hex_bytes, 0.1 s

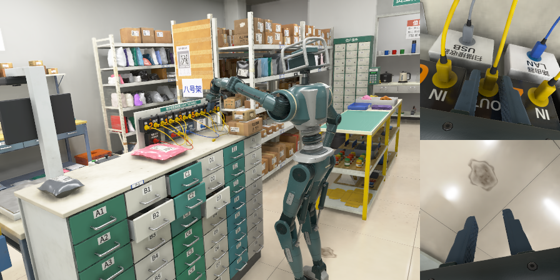R 771 931 2155, 1 100 0, -95 1 -32, 34. L -22 324 2193, -30 93 22, -59 0 -80, 26. Base. Camera 1515, -1 24 97, 100 6 0

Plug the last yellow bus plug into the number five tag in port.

800800800800800800B1D81880B7907FB8007F3C40800800800
